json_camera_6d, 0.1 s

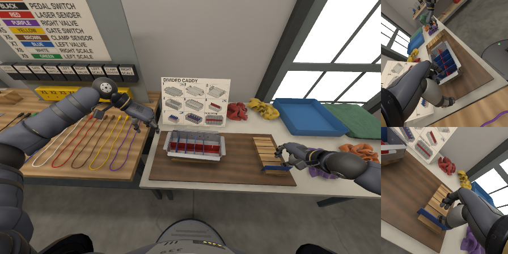R 403 145 565, 0 62 78, -6 -78 62, 21, tips 15 29 124, 24 64 126, 7 65 125, -10 40 66, -21 39 60. L -187 18 561, 0 68 74, -100 -5 5, 47, tips 15 -4 124, 15 -89 125, 7 -44 75, -10 -40 66, -21 -39 60. Base. Camera 1391, 0 -68 -74
{"right": {"position": [0.403, 0.145, 0.565], "rotation": [-0.998, 0.047, -0.041, -0.062, -0.783, 0.619], "gripper": 0.021, "thumb": [0.015, 0.029, 0.124], "index": [0.024, 0.064, 0.126], "middle": [0.007, 0.065, 0.125], "ring": [-0.010, 0.040, 0.066], "little": [-0.021, 0.039, 0.060]}, "left": {"position": [-0.187, 0.018, 0.561], "rotation": [-0.071, 0.735, -0.675, -0.997, -0.055, 0.045], "gripper": 0.047, "thumb": [0.015, -0.004, 0.124], "index": [0.015, -0.089, 0.125], "middle": [0.007, -0.044, 0.075], "ring": [-0.010, -0.040, 0.066], "little": [-0.021, -0.039, 0.060]}, "base": [0.000, 0.000, 0.000]}

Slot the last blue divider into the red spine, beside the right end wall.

{"right": {"position": [0.433, 0.161, 0.571], "rotation": [-0.999, -0.024, 0.023, 0.034, -0.779, 0.626], "gripper": 0.021, "thumb": [0.015, 0.029, 0.124], "index": [0.024, 0.064, 0.125], "middle": [0.007, 0.065, 0.125], "ring": [-0.010, 0.040, 0.066], "little": [-0.021, 0.039, 0.060]}, "left": {"position": [-0.187, 0.018, 0.561], "rotation": [-0.071, 0.735, -0.675, -0.997, -0.055, 0.045], "gripper": 0.047, "thumb": [0.015, -0.004, 0.124], "index": [0.015, -0.089, 0.125], "middle": [0.007, -0.044, 0.075], "ring": [-0.010, -0.040, 0.066], "little": [-0.021, -0.039, 0.059]}, "base": [0.000, 0.000, 0.000]}
